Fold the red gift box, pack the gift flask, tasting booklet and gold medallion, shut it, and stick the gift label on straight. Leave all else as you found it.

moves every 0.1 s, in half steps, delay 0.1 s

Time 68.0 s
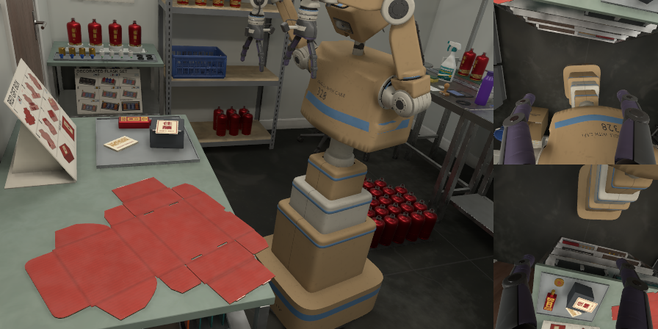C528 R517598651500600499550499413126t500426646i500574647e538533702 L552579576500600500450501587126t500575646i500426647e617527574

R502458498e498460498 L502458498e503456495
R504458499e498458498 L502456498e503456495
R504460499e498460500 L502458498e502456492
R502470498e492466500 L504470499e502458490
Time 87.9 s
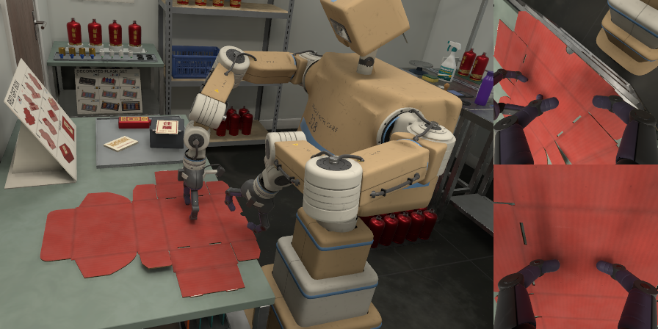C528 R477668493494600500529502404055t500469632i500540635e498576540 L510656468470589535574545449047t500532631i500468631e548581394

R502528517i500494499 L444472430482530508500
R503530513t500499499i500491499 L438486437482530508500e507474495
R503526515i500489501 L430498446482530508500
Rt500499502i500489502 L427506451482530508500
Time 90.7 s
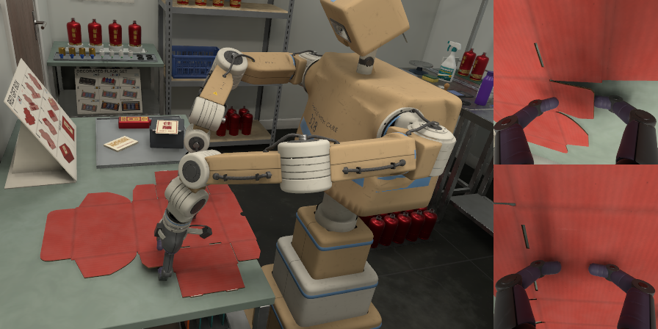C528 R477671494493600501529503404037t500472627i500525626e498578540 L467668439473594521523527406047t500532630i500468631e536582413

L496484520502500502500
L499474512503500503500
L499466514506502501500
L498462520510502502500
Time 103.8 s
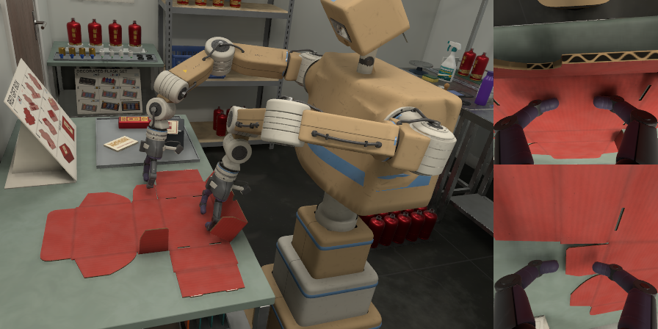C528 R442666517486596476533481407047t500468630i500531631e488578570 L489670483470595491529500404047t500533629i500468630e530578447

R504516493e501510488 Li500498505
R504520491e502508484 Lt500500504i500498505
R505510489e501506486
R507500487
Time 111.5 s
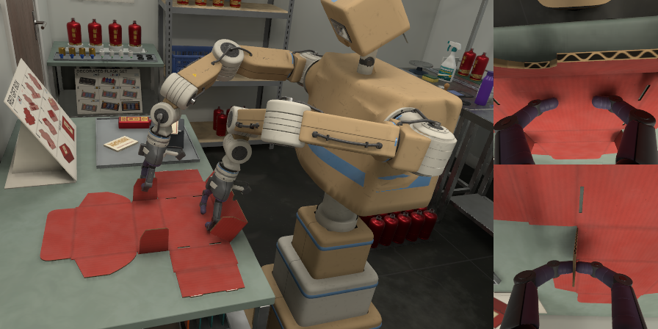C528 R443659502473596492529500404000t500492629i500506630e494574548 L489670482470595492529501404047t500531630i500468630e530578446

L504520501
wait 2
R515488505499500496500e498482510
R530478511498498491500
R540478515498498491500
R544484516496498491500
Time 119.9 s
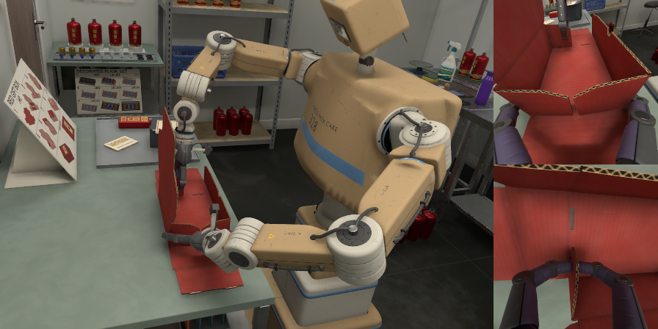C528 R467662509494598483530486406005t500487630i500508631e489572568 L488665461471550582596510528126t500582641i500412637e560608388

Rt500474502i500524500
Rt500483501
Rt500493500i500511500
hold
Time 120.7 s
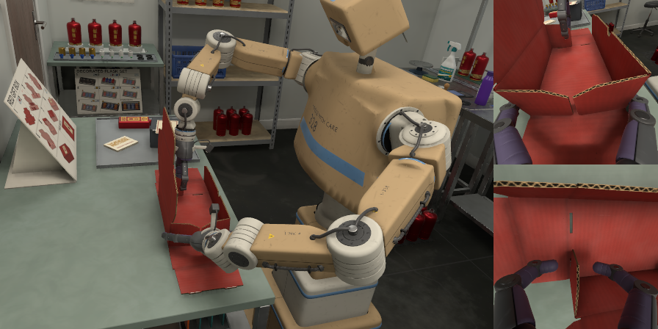C528 R470659511497598479522481404048t500467631i500532631e489571574 L488665461471550582596510528126t500582641i500412637e560608388

R535462528484530482500
R535468526486530480500
R532474523488530481500
R530482523490530479500
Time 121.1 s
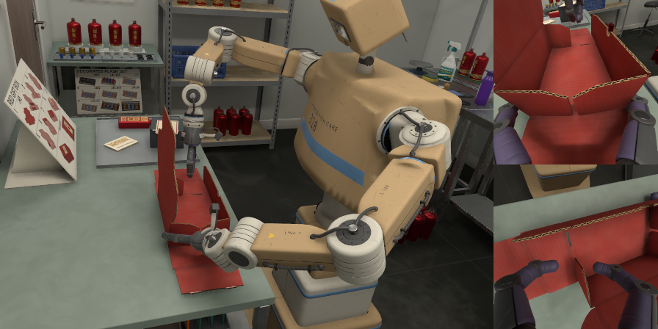C528 R476652516503595469497469405048t500468630i500532631e490572588 L488665461471550582596510528126t500581641i500412636e560608388

R530486523490528479500e508508547
R530488521491528477500e509506543 Le494494501
R529488519491530477500
R526488520492530480500
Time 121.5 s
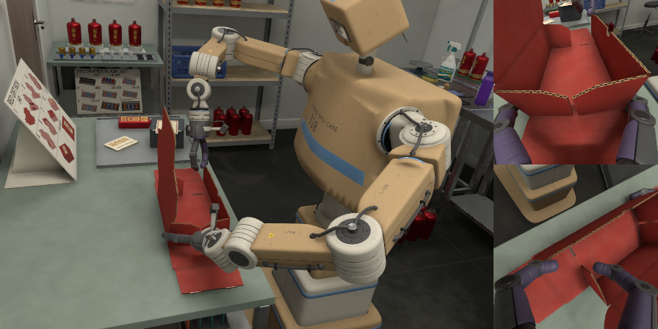C528 R482650520510592461472465411048t500468630i500532631e492574598 L488665461471550582596510528126t500581641i500412636e560607388

R528488521492528480500
R527494518490528479500
R523508517492528480500
R510542512497520487500
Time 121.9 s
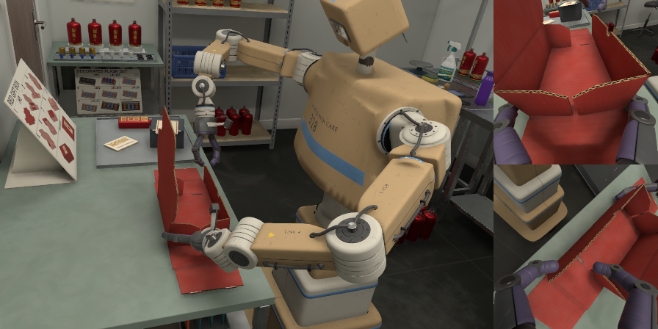C528 R487650524513587453449466421048t500468630i500532631e496578607 L488665461471550582596510528126t500581641i500412636e560607388

R496574507499510494500
R486564499502496502500
R479534491502482511500
R477510485502474517500
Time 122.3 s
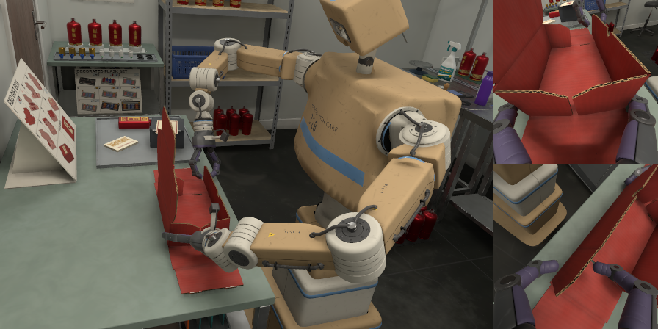C528 R485662524514588454450466420048t500468630i500532631e494584605 L488665461471550582596510528126t500581641i500412636e560607388

R476500480504470519500
R480496479504468519500
R485496476504468519500e484478451
R489496475504468517500e487478450
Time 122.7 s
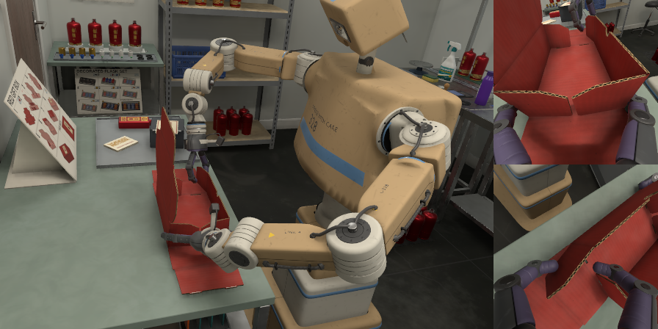C528 R480662520512591459474463411049t500467630i500532631e491581596 L488665461470550582595510528126t500580642i500411636e560607388

R492496474502468517500
R496498472502466517500 Li500520510
R500498473502466517500
R504498472503468515500
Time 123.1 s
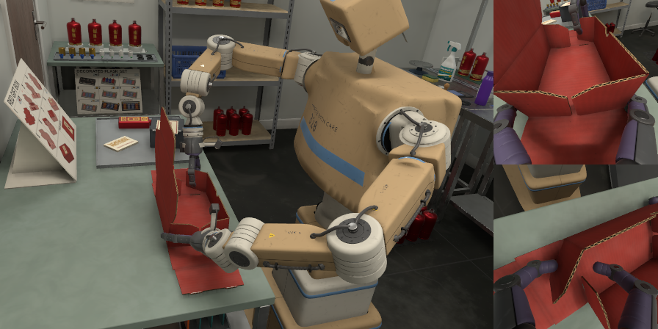C528 R478662514511593464502464407049t500466631i500532631e489578587 L488665461470550582595510529126t500580642i500410635e560607388

R508498471501468515500
R513498462503470513500t500502500
R521500451506476512500
R542500440510486508500 Lt500487505i500522510
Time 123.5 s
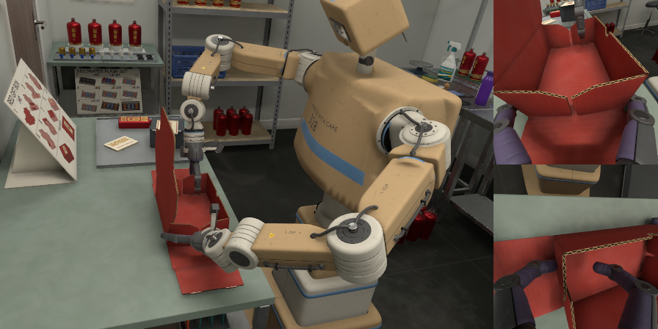C528 R481663506509595469525468409049t500466631i500532631e488577577 L488665461470550582595510529126t500580642i500410636e560607388

R557500437513496507500t500502499
R546498457t500502499
hold
R504498501500500500500t500501500
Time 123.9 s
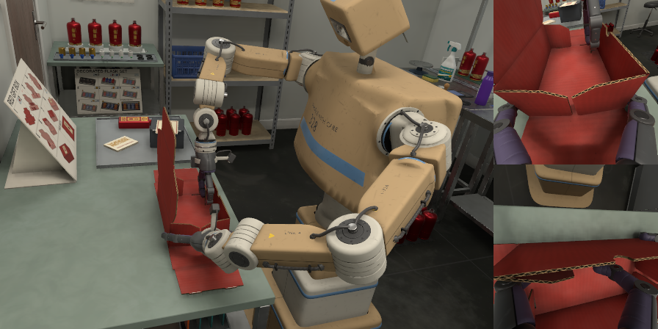C528 R488663497507597475527474407047t500468630i500532631e489576565 L488665460471550582596510528126t500581641i500411636e560607388

R503492505
R511458507499500504500t500500501e503472507
R515424516498500508500e503448525
R503424533498500510500e503450542
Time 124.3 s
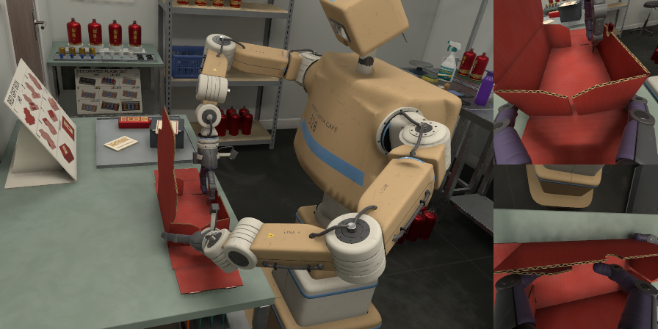C528 R490655498504597475528475408047t500468631i500532631e490570567 L488665461471550582596510528126t500581641i500411636e560607388

R482450551498500510500t500500501e502468554
R460474569500500510500t500499501e503482560
R446490578502500511500t500499500e504490564
R441498579502502511500t500500499
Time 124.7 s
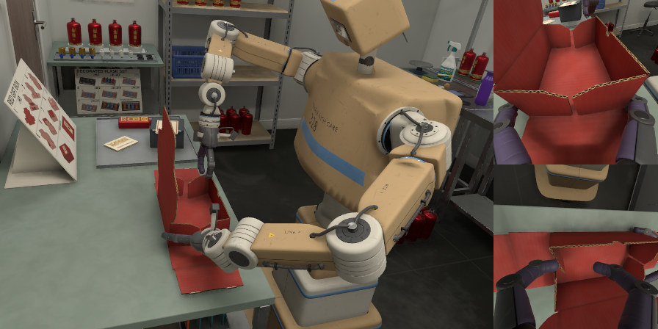C528 R482649511496596474530476408048t500467632i500532631e490565581 L488665461471550582596510528126t500581641i500411636e560607388

R443502580502502511500
R445512582502500511500t500500499
R450524579502500509500
R456536576503500507500
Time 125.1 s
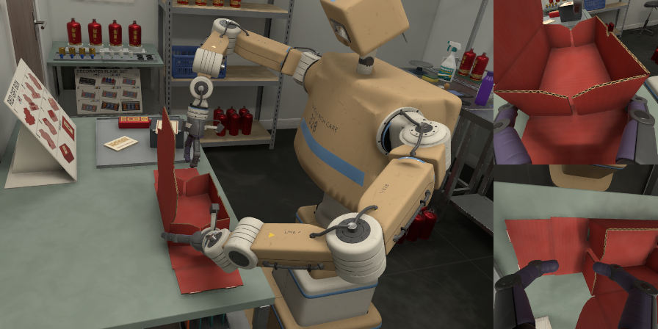C528 R470652528490596475531479407048t500467630i500532631e492568595 L488665461471550582596510528126t500581641i500411636e560607388

R462546578
R465550576501502504500e512528548
R467548573501502506500e512526538
R480528545
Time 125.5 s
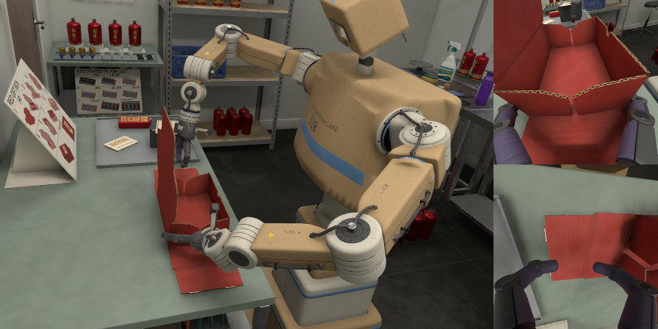C528 R462662544487596476532481407048t500467630i500532631e495573605 L488665461471550582596510528126t500581641i500411636e560607388

R494510517
hold
hold
hold
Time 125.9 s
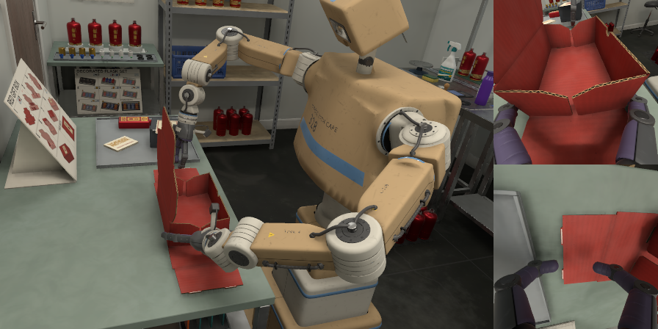C528 R461664546486596476531481407048t500467630i500532631e496574607 L488665461471550582596510528126t500581641i500411636e560607388

hold
R502494498
L504496499
hold
hold
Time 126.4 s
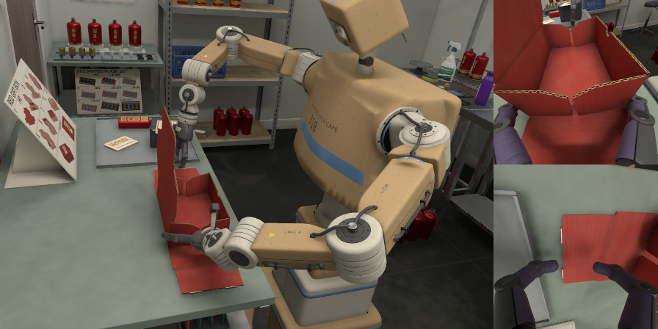C528 R461663546486596476531481407048t500467630i500532631e496574607 L488665461471550582595510528126t500581641i500411636e560607388

hold
R499508496504498501500
R496520491508498502500
R494528488509498504500
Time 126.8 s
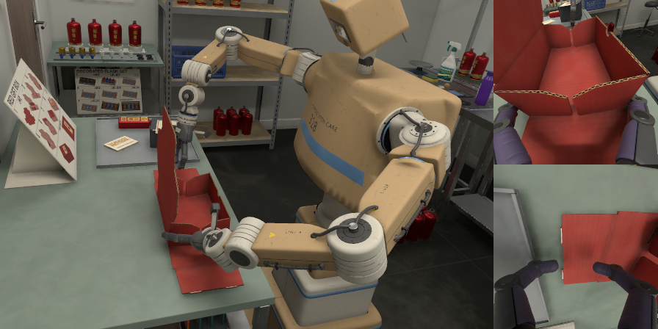C528 R460666545485597478532484407048t500467630i500532631e494575604 L488665461471550582595510528126t500581641i500411636e560607388

R496524491507498504500
R500514492502498502500
R504502493494498499500
R506496493490498498500
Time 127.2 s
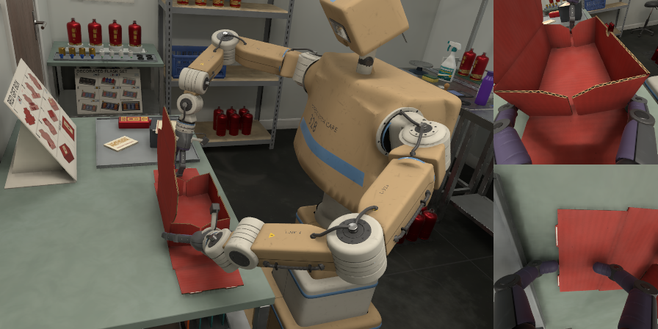C528 R460669543485597480534486407048t500467630i500532631e493577601 L488665461471550582595510528126t500581641i500411636e560607388

R506496493493498496500
R506498493494500499500
R503498495496500499500
R505492495t500502500
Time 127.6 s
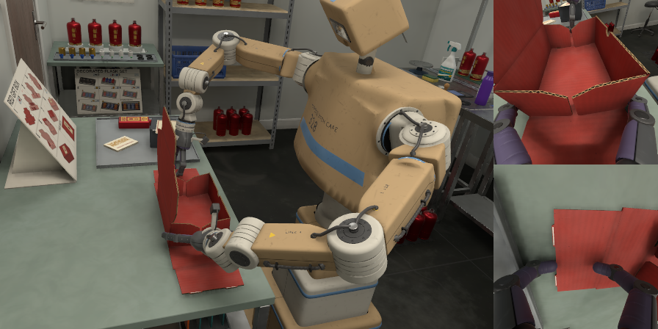C528 R460669543486596476534482408050t500465630i500532631e493577602 L488665461471550582595510528126t500581641i500411636e560607388

R505486495t500503500
R503482497
R503480497
R503478495t500504499
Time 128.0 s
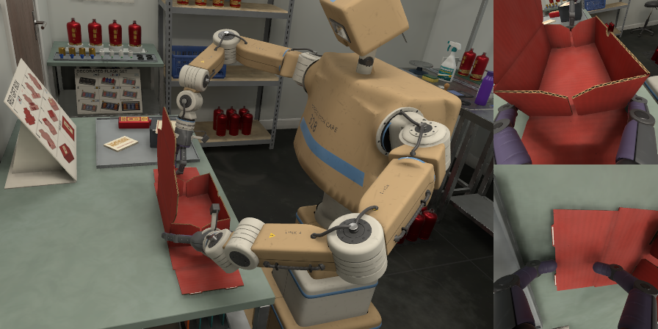C528 R460666542486596476534481408050t500465631i500532631e494576603 L488665460471550582595510528126t500581641i500411636e560607388

R505476495498500500500t500505499
R506474493
R506476493494498499500 Lt500487505i500522510
R505478495483496494500t500505499
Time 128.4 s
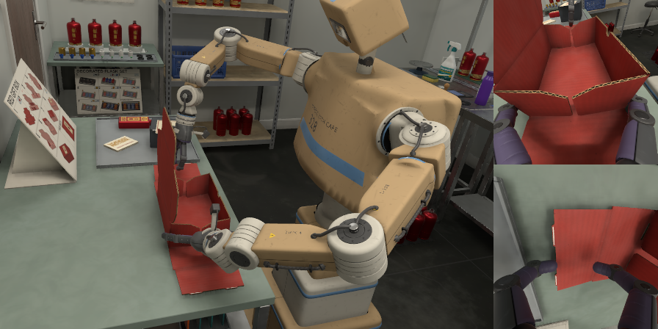C528 R460662542487596474534480408050t500466631i500532631e494574604 L488665460471550582595510528126t500581641i500411636e560607387

R504478499472492490500
R504480501464492488500t500506499
R504482499462492487500t500506500
R504480499462492487500
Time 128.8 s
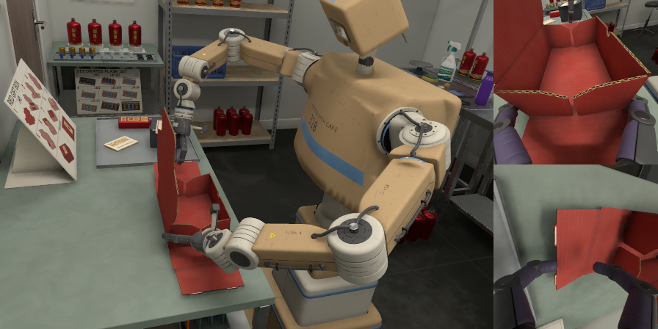C528 R461658542496588453536457417049t500466631i500532631e499578614 L488665460471550582595510528126t500581641i500412636e561607387

R504482501464490488500
R504482501462490487500t500505500e510518519
R504480499461492489500t500504501
R504470499469494491500t500498499
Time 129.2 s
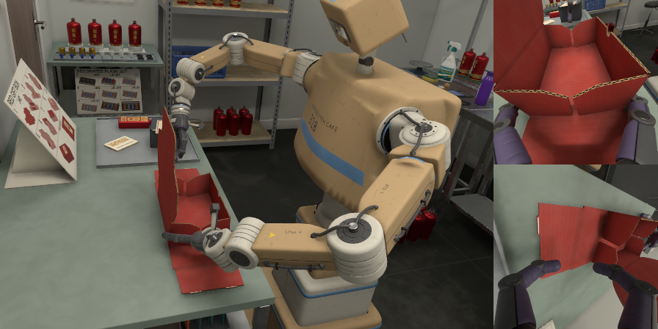C528 R461655541506573432536435434044t500472631i500532631e502582619 L488664461471550582595510528126t500581641i500412637e560607388

R506462491475496492500t500496499
R508462481
R509464477494498499500
R510466475
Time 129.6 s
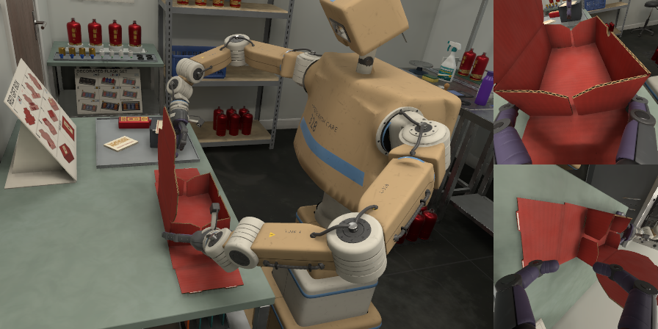C528 R462647538510564424536426442048t500468630i500532631e503582620 L488664461471550582595510528126t500581641i500412637e560607388

R511470478
R509480486
hold
hold
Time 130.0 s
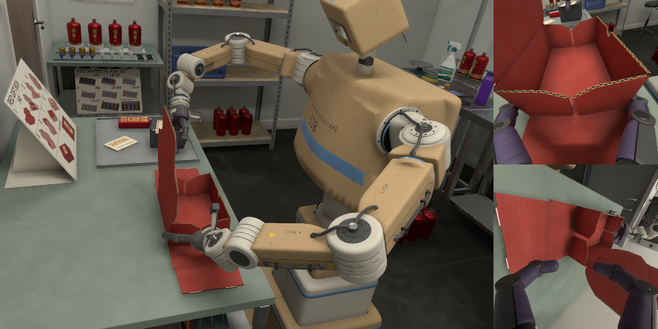C528 R464644535510564424536426443048t500468630i500532631e503581620 L488665461471550582595510528126t500581641i500412637e560607388

hold
R499506506513504505500
R495514513527506508500
R497516516533508509500
R497516514532508511500
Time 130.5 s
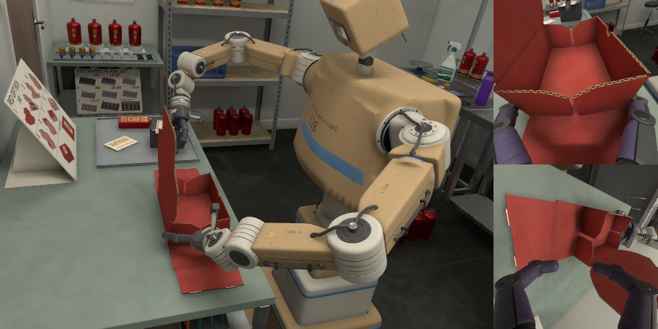C528 R462646537506573432536435433048t500468630i500532631e502578619 L488664461471550582595510528126t500581641i500412637e560607388

R497516516532506511500
R495516515532506511500 Lt500486506i500520509
R495518513532508511500
R497522514532508511500e480476459
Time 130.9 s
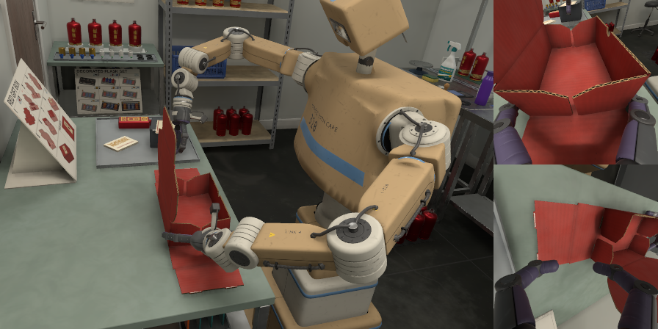C528 R461651541497587450537455419048t500468630i500532631e500575614 L488665461471550582595510528126t500582641i500412637e560607388

R497532512532506511500e477486456
R496540509532506511500e474494449
R499552504530506511500
R502558502526506510500
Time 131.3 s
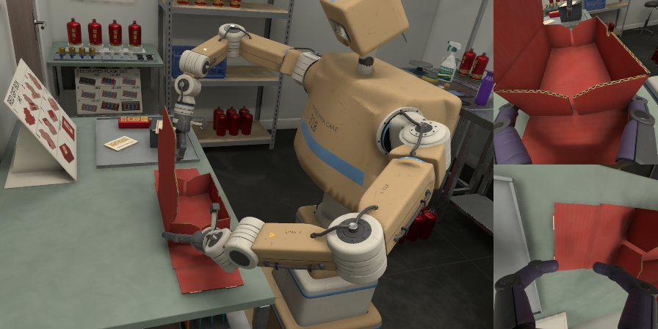C528 R459659544488595472535477409048t500468630i500532631e495573605 L488665461471550582595510528126t500582641i500412637e560607388

R502552500517504506500
R502536500
R502516500
R504504501500500502500
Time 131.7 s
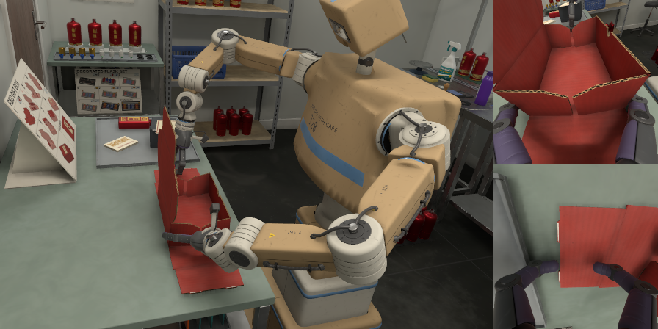C528 R459669544485597482533488406048t500468630i500532631e493577600 L488665461471550582595510528126t500582641i500412637e560607388

R504498501
hold
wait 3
R502498502
hold
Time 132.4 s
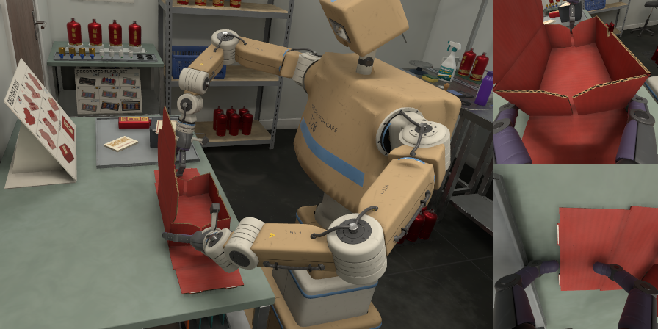C528 R459669544484597482533488407048t500468630i500532631e493577600 L488665461471550582595510528126t500582641i500412637e560607388

hold
hold
R505496497496500499500
R507496495492500498500t500499500
R508496493491500496500
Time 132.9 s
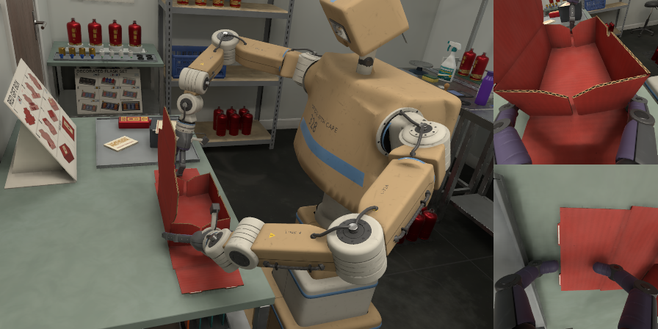C528 R459669544484597480533486407048t500468630i500532631e493577602 L488665461471550582595510528126t500582641i500412637e560607388

R508498493493500496500
R507498495494500499500
R505498497t500501500
R505492497
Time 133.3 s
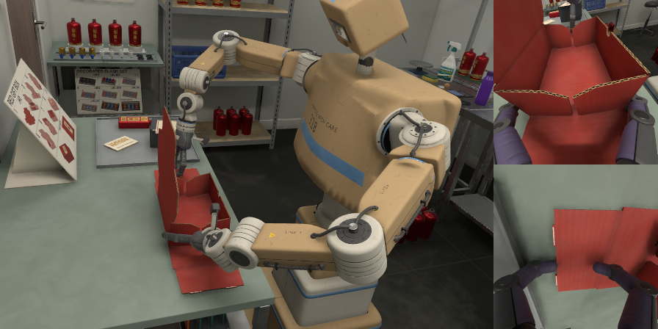C528 R460669543486596476533482407049t500466630i500532631e494578603 L488665461471550582595510528126t500582641i500412637e560607388

R505486497t500502500
R503482497
R503482497
R503486497t500503500
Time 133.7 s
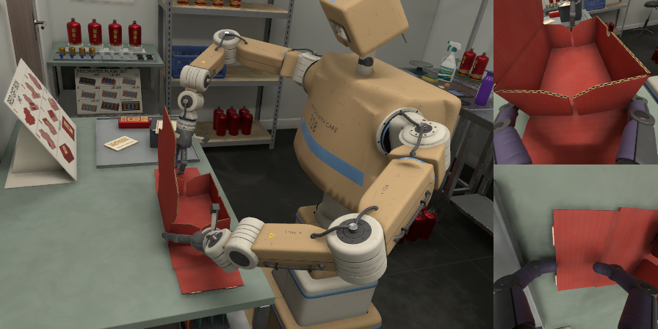C528 R461667543486596476533481407050t500466630i500532631e494576604 L488665460471550582596510528126t500582641i500412637e560607388

hold
R502496498
Rt500504499
R502496498
R502492498
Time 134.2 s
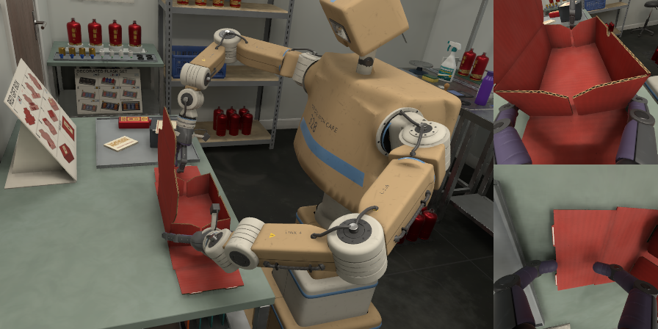C528 R461666543486596476533481407049t500466631i500532631e494576604 L488664460471550582595510528126t500582641i500412637e560607387

R503488497t500504500
R503486495
R503486495
R505486497494498499500t500504500
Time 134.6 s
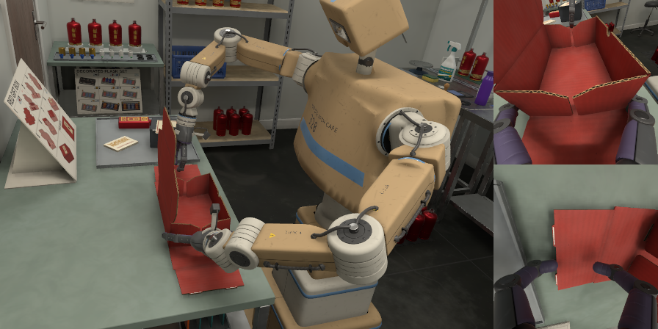C528 R461664542486596476533481407049t500466632i500532631e494575604 L488664460471550582595510528126t500582641i500412637e560607387

R505486497489498495500
R503486497487498495500t500505500
R503486497487496495500t500505500
R503486497482496496500t500505500 Lt500485506i500519509
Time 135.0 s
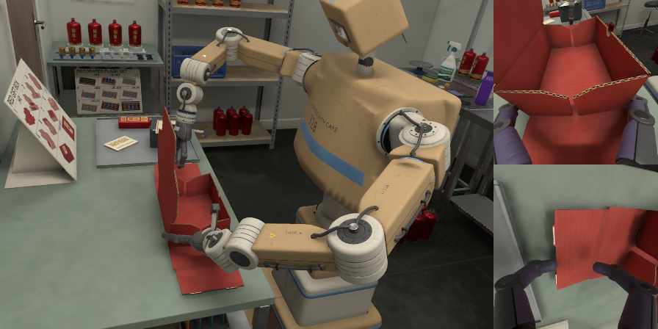C528 R461661542489594468534473410050t500466633i500532631e496576608 L488664460471550582595510528126t500582641i500412637e560607387

R505488497480496496500
R504488499479496493500
R505488497479494493500
R503488497479494493500t500506499
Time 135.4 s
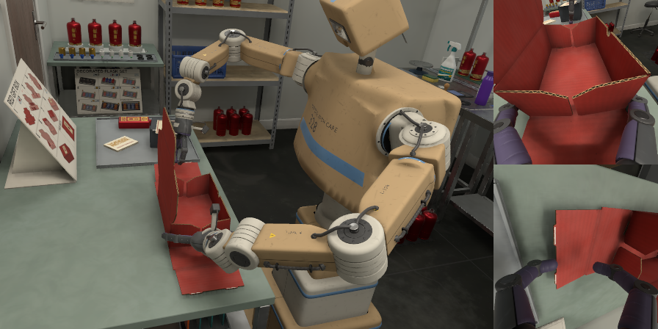C528 R461659542494589455535460416050t500465633i500532631e499578614 L488665460471550582595510528126t500582641i500412636e560607387

R505490497479496493500
R505490497479496493500e507510514
R505488497479494493500e506506510
R505488497479494493500t500506500
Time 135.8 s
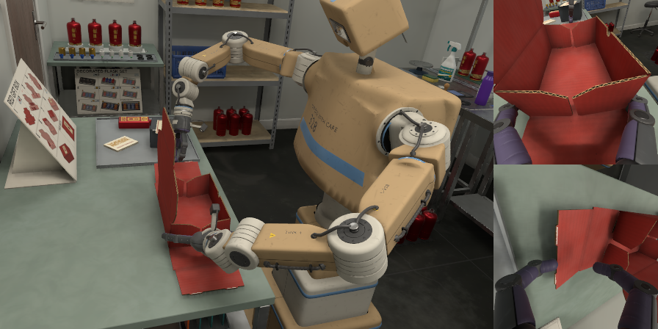C528 R461657542500582443536447423049t500466633i500532631e501579617 L488664460471550582596510528126t500582641i500412636e560607387

R505490497479496493500
R505490495479496493500
R505488495479496493500
R506484493480496496500
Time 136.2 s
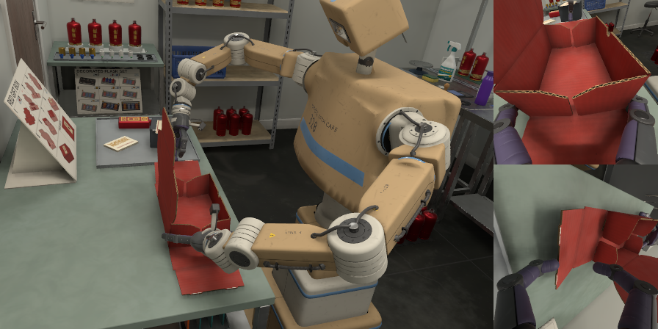C528 R461655542505573432535435432047t500468633i500532631e503582620 L488664460471550582596509528126t500582641i500412636e560607387

R508478492482496496500t500503500
R508474492485496495500t500502500
R506476493487496495500t500500499
R503484497t500497498
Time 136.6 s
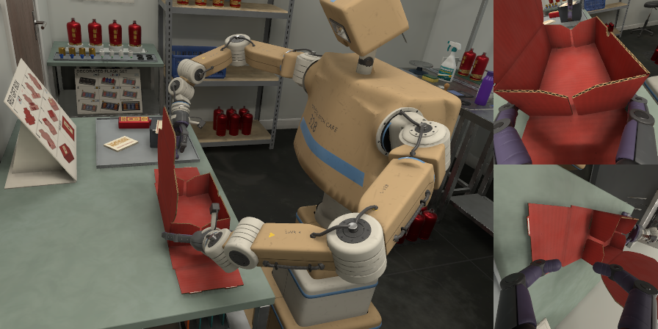C528 R462650541509566425535427441045t500471633i500532631e504583621 L488664461471550582596510528126t500581641i500411636e560607388

R502492498496500499500
Rt500498498
Rt500499499
R502498498502500500500
R502504500513502505500
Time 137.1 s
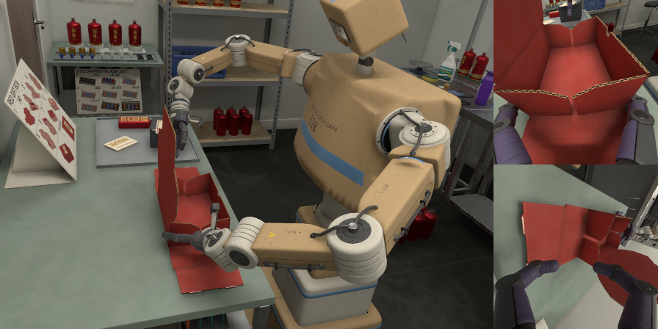C528 R462650541509564424534426442048t500468630i500532631e504583621 L488664461471550582596510528126t500581641i500411636e560607388

R501508504525506508500
R501510506531508509500
R499510506532506511500
R499512506532506511500
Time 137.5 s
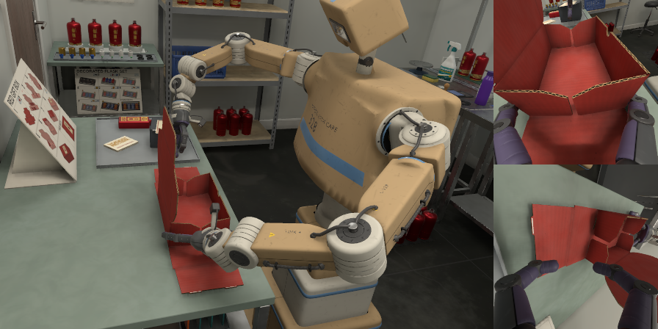C528 R462652542503577436535439429048t500468630i500532631e503579619 L488664461471550582595510528126t500581641i500411636e560607388

R499512506532508511500
R499514506532508511500
R499516504532506511500e477476458
R499522504533506509500
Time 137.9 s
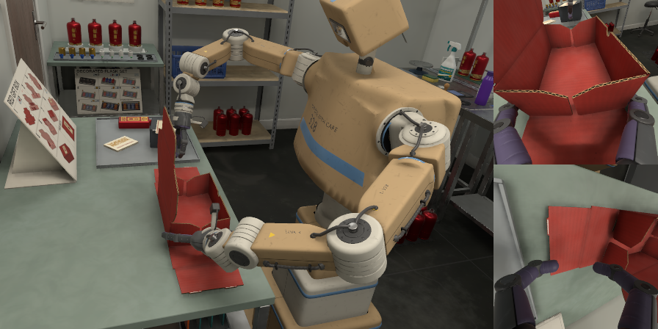C528 R461656544494589455535460415048t500468630i500532631e499575614 L488665461471550582595510528126t500581641i500411636e560607388

R498526502531508509500
R500534502530508511500
R502540500528506510500
R502540498517504506500
